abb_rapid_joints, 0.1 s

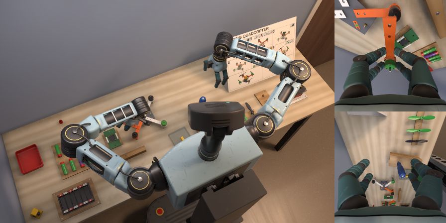R joints 103 69 -92 115 -81 97 47, 423 -281 269, 0 0 -100, -100 1 0, 85, tips 19 -51 131, 19 50 131, -19 51 131, -19 -50 131. L joints 94 37 -111 117 -116 86 -143, 452 160 133, 31 28 -91, -68 73 -1, 10, tips 19 13 130, 19 -14 131, -19 -19 131, -19 19 131. Torso joints 732. Base. Camera -225 320 1477, 42 -24 -88, -44 -90 3
T_ROB_R: MoveAbsJ [102.9,68.6,-91.8,114.8,-81.3,97.2,47.2], vmax, fine, tool0;
T_ROB_R: g_MoveTo 85.3;
T_ROB_R: Set_thumb [18.6,-51.1,131.0];
T_ROB_R: Set_index [18.6,50.5,131.2];
T_ROB_R: Set_middle [-18.6,50.6,131.4];
T_ROB_R: Set_ring [-18.6,-50.4,131.2];
T_ROB_L: MoveAbsJ [94.3,37.1,-110.6,117.2,-115.9,86.2,-142.9], vmax, fine, tool0;
T_ROB_L: g_MoveTo 10.3;
T_ROB_L: Set_thumb [18.8,12.8,130.3];
T_ROB_L: Set_index [18.6,-13.7,130.7];
T_ROB_L: Set_middle [-18.6,-19.2,130.7];
T_ROB_L: Set_ring [-18.6,19.3,130.7];
Set_torso [732.3];
Set_base [0.0,0.0,0.0];

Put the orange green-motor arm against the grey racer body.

T_ROB_R: MoveAbsJ [102.6,68.2,-92.0,113.7,-81.5,97.0,46.5], vmax, fine, tool0;
T_ROB_R: g_MoveTo 85.2;
T_ROB_R: Set_thumb [18.6,-50.9,131.1];
T_ROB_R: Set_index [18.6,51.3,131.1];
T_ROB_R: Set_middle [-18.6,50.4,131.4];
T_ROB_R: Set_ring [-18.6,-50.6,131.2];
T_ROB_L: MoveAbsJ [94.1,36.5,-110.5,116.0,-115.6,86.0,-143.4], vmax, fine, tool0;
T_ROB_L: g_MoveTo 0.0;
T_ROB_L: Set_thumb [18.8,1.4,125.3];
T_ROB_L: Set_index [18.6,4.7,121.9];
T_ROB_L: Set_middle [-18.6,-0.6,123.3];
T_ROB_L: Set_ring [-18.6,0.1,123.8];
Set_base [12.3,-6.4,0.0];
